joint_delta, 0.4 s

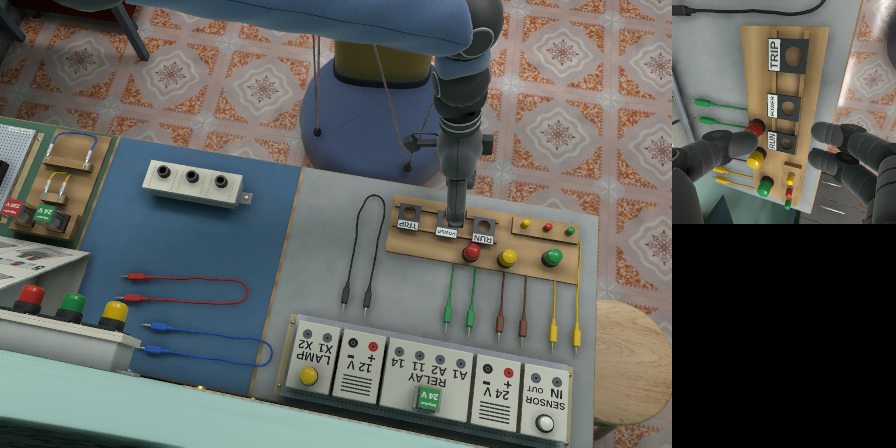R joints 111 12 -106 121 -65 -7 23, 633 139 85, 28 18 -94, -96 11 -26, 51, tips 0 -38 161, 15 36 163, -15 36 163. Torso joints 573. Base. Camera 1008 -26 949, -34 -5 -94, -9 100 -2

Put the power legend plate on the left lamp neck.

R484483492439484584459501t500500500i500501500m500500500 B500500500
